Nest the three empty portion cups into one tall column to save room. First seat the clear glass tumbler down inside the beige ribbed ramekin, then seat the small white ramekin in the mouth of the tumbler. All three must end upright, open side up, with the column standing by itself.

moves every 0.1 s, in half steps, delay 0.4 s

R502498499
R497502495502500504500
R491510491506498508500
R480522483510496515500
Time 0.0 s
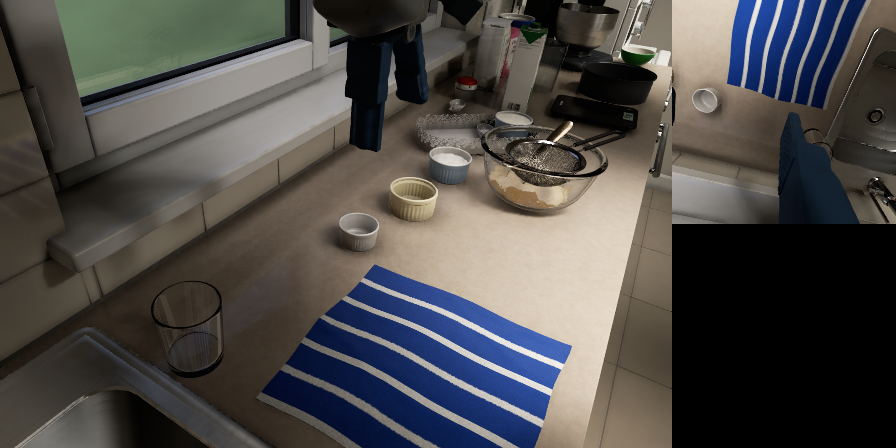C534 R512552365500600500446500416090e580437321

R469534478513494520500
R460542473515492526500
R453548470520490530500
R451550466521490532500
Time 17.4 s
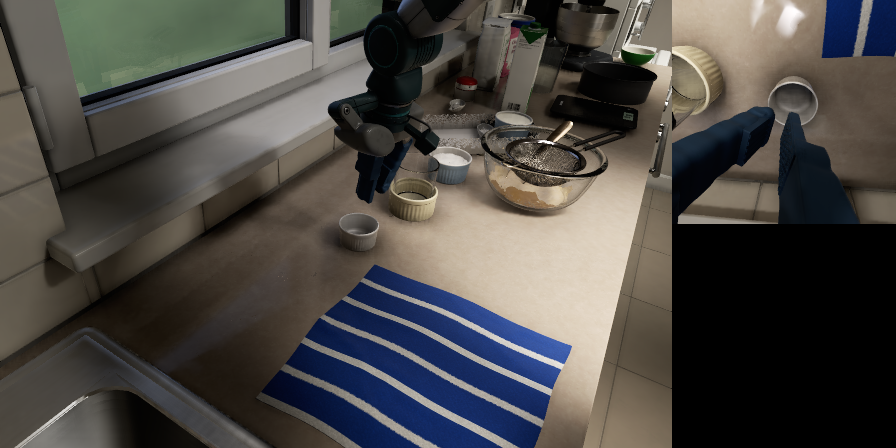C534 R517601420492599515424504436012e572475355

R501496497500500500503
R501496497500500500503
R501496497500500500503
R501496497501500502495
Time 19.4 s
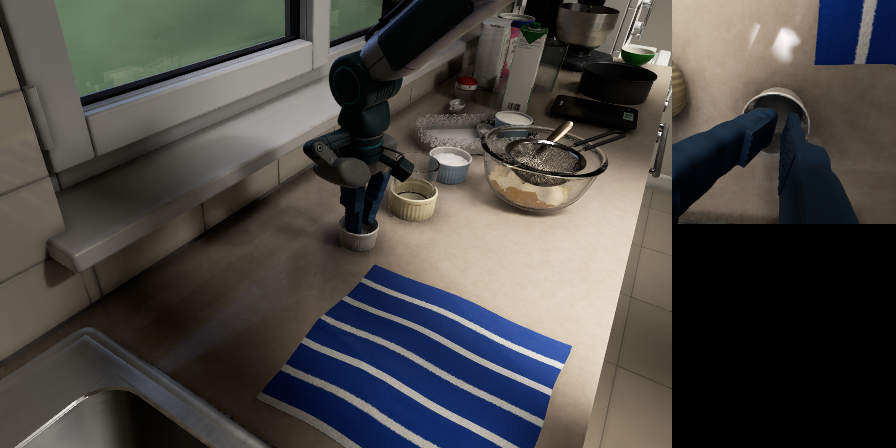C534 R514615419501600507425505434009e566494358

hold
hold
hold
hold
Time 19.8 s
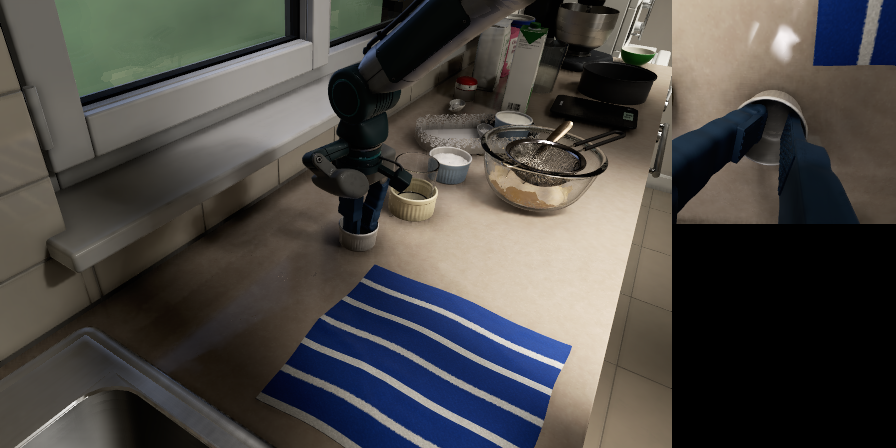C534 R513619418500600507426505433020e565496358

hold
R501484497
R502466499
R504438503500502500500
R510418506
R515400512500504500500
R523394520502506499500
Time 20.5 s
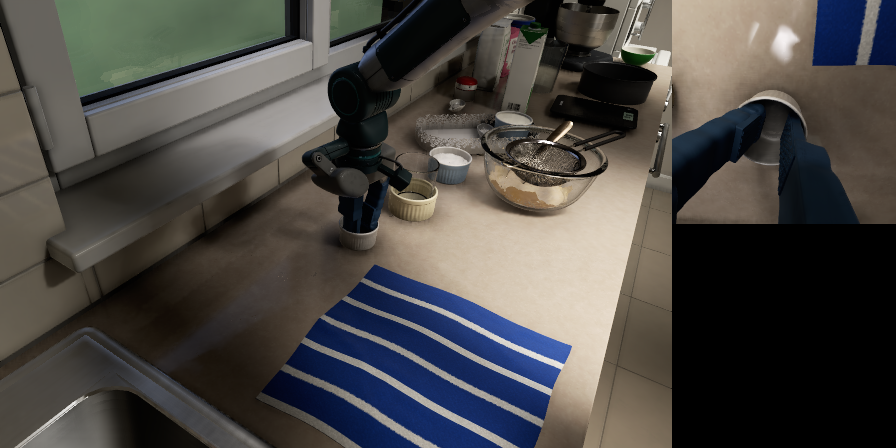C534 R513617418500600507426505433020e565496358

R540408538500510500500
R555430555500512500500
R570462572499516498500
R573482577499516498500
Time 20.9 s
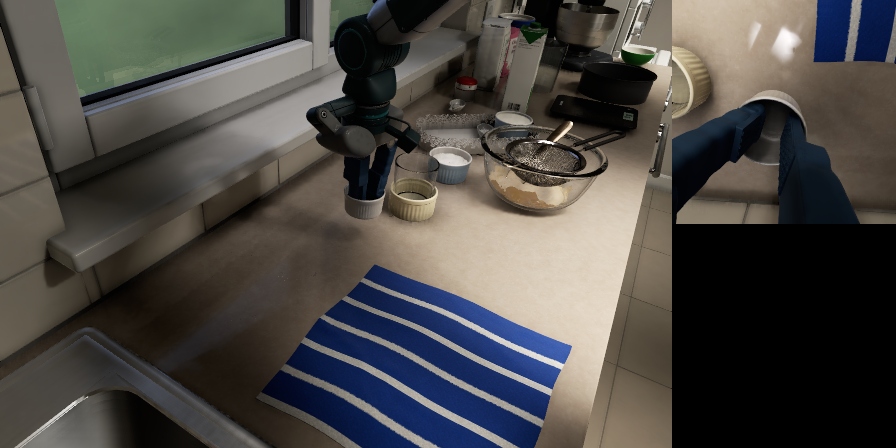C534 R515601420500600507425505435020e568485357

R574496575500516500500
R565498566502514499500
R548504545502510499500
R528510524502506499500
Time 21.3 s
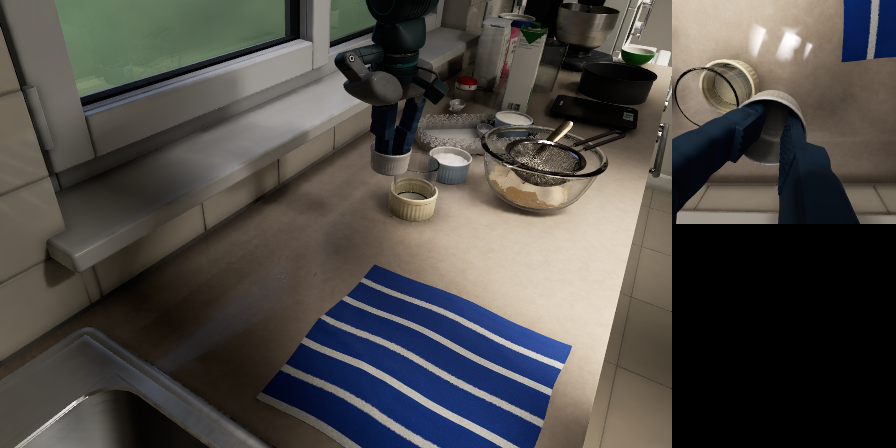C534 R526589433501600507419505442020e575479360

R511508508
hold
hold
hold
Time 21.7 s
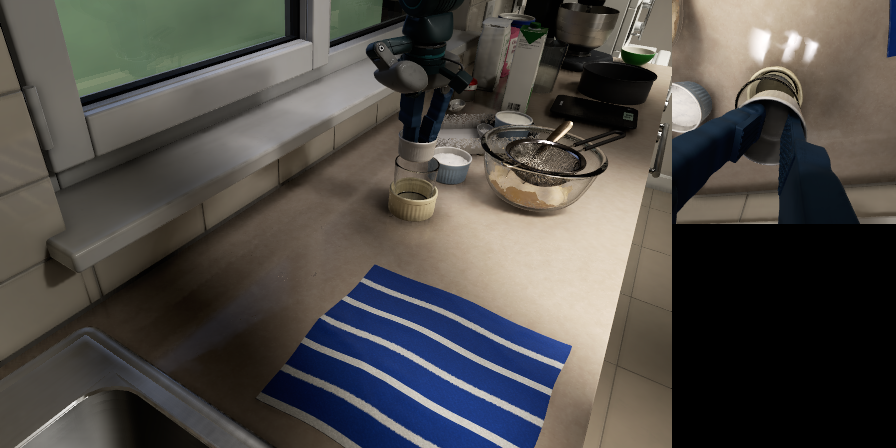C534 R537590446502600506414505449020e582485367

hold
R503498496
hold
hold
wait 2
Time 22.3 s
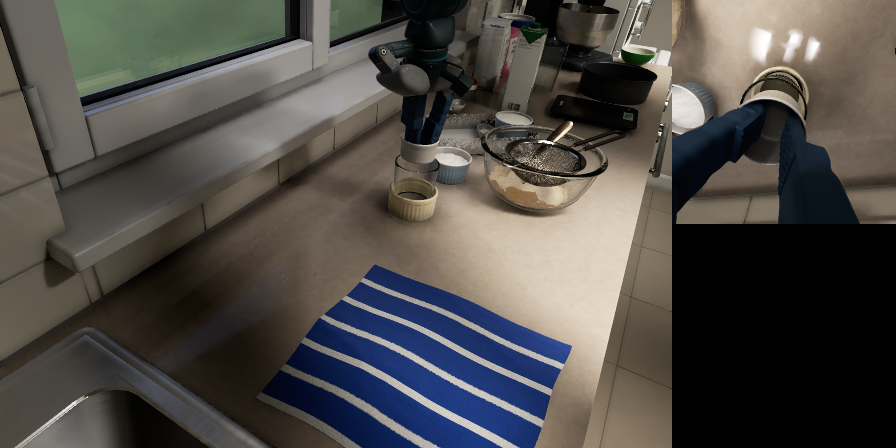C534 R538591447502600507414505450020e583486368

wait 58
R501500497
R502506499
R502520499
R502534499
R503546496
R502550495
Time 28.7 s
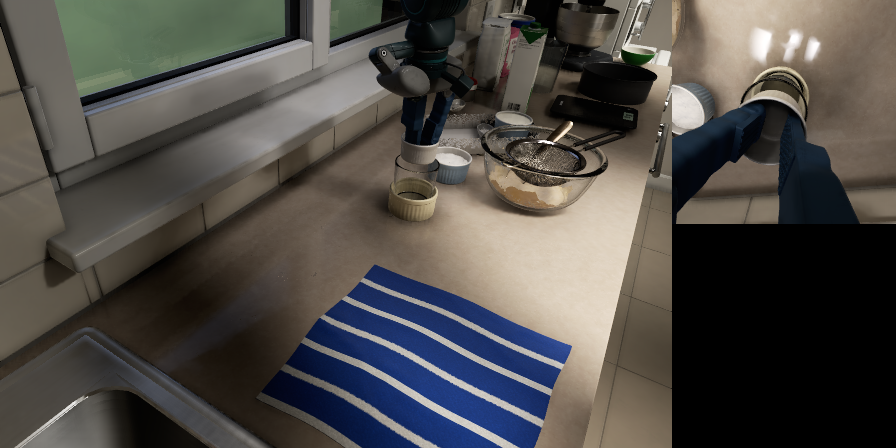C534 R538592447502600507414505450020e583486368

R500546496
R500538496
R501526497
R503518496500500500493
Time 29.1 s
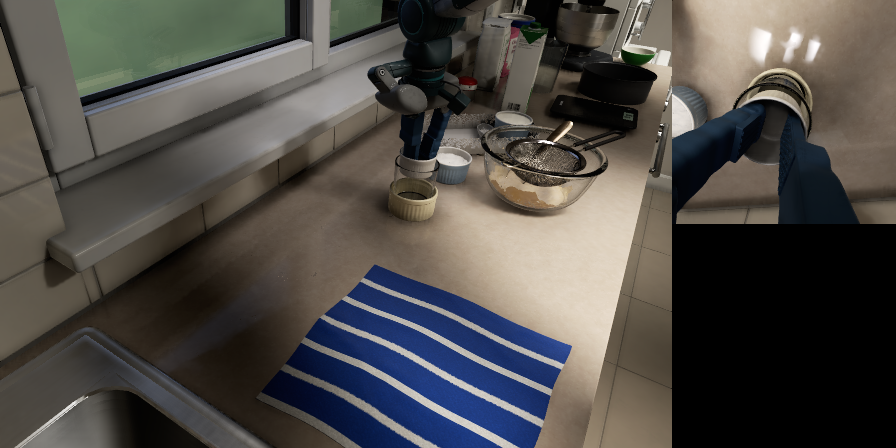C534 R538598447502600507414505450020e582491370

R501508497
R501502497
R500498496
R502498495
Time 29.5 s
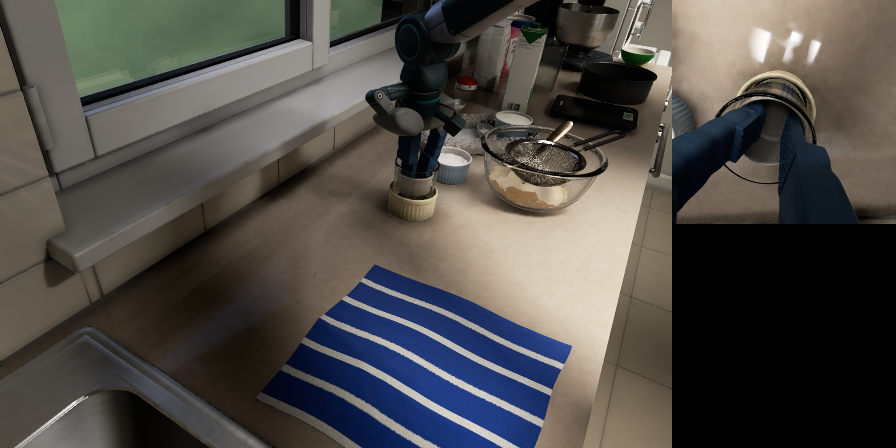C534 R538607447502600507414505450020e581497371

hold
hold
hold
hold
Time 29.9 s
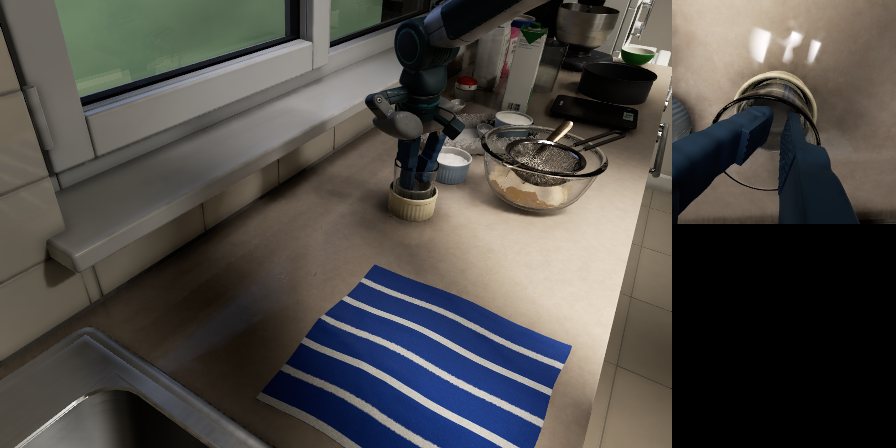C534 R538609447502600507414505450013e581499371

hold
hold
hold
R502496495
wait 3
R503480496
R504462498
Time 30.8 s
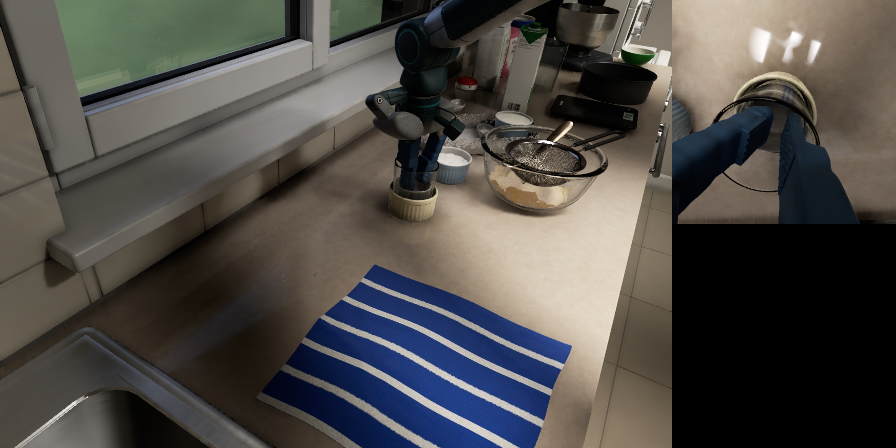C534 R538609447502600507414505450013e581499371

R504436498
R504422494501502502518
R507412483507502505500
R515414468514500511540
R523422452522498516531
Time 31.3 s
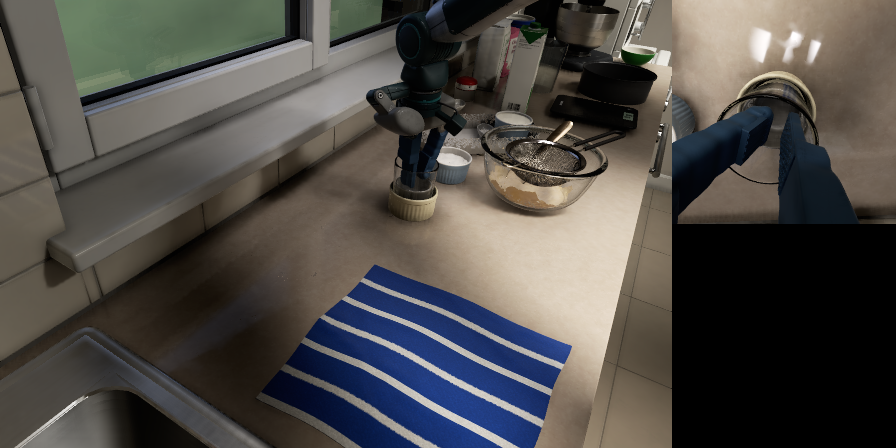C534 R539607447502600507414505450013e582496370

R529434443526498520531
R529446443526498520500
R526454449522498518517
R517466462515498512500
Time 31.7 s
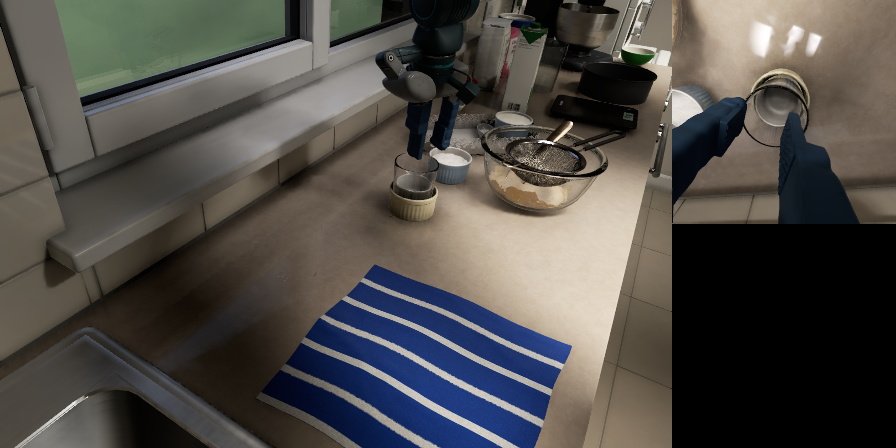C534 R540590445498599512413504450049e585478366

R511476474509500509500
R506486486505500504500
hold
hold
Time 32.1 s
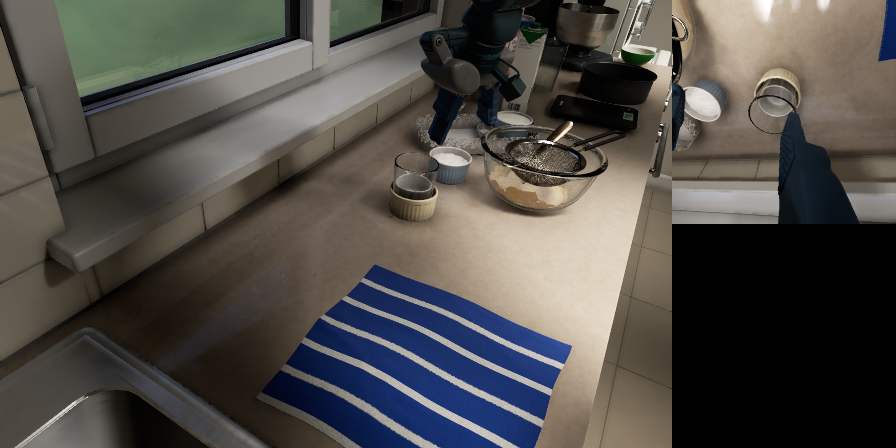C534 R545580435485595528413501450085e592454355

hold
hold
hold
hold
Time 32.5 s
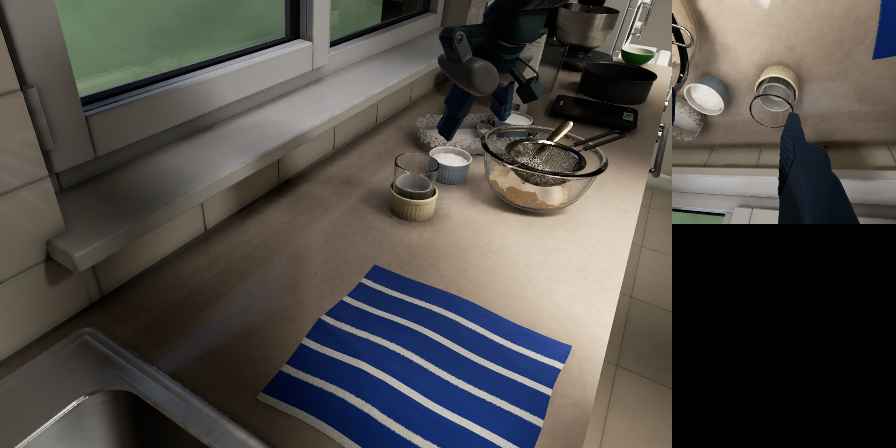C534 R547576431480592534414500450090e595449351

hold
hold
hold
hold
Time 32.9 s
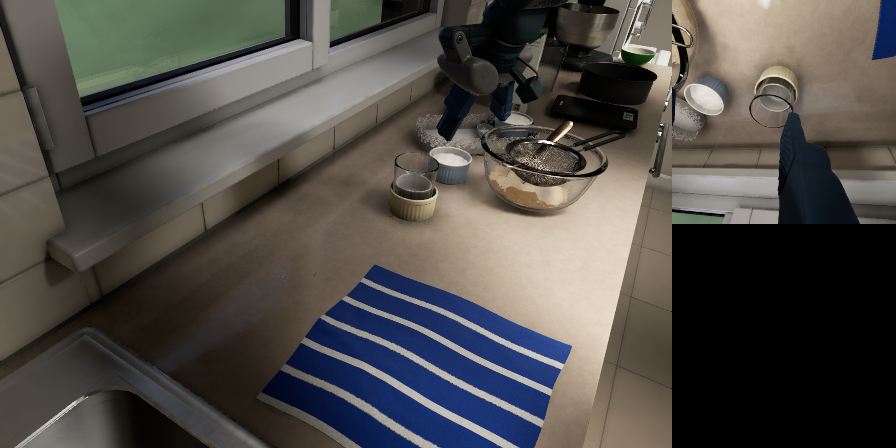C534 R547576431480592533414500449090e595449351

hold
hold
hold
hold
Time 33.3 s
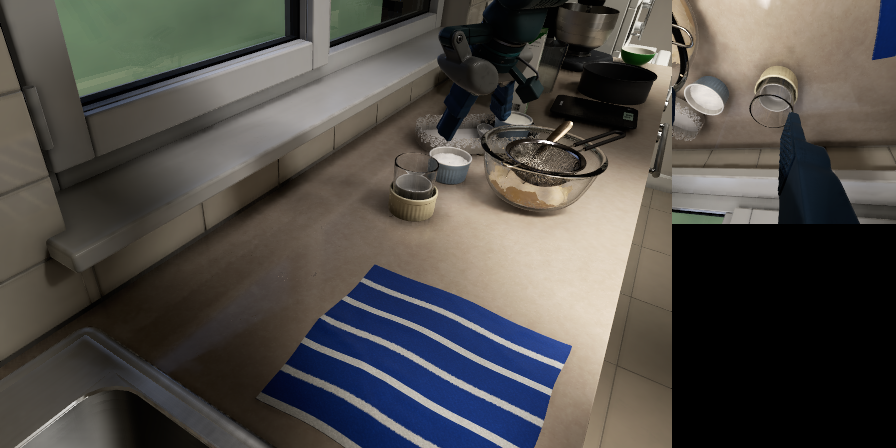C534 R547576431480592533414500449090e595449351

done
